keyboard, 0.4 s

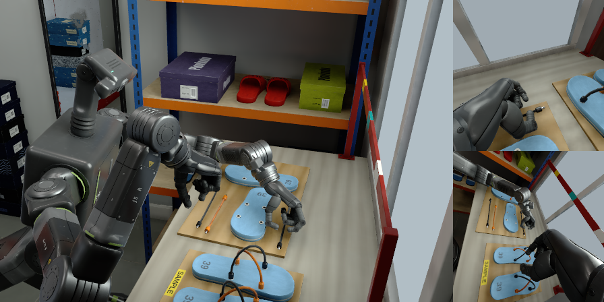R -51 511 779, 0 100 1, 73 -1 69, 11, tips 15 29 124, 15 65 125, 6 44 74, -10 40 66, -21 39 60. L 170 724 952, -14 86 -50, -97 0 26, 11, tips 17 -28 106, 18 -65 107, 6 -44 75, -10 -40 66, -21 -39 60. Base. Camera 766, 1 45 89, 100 -3 0

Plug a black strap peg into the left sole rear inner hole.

R> x1 L> a3 f10 s9
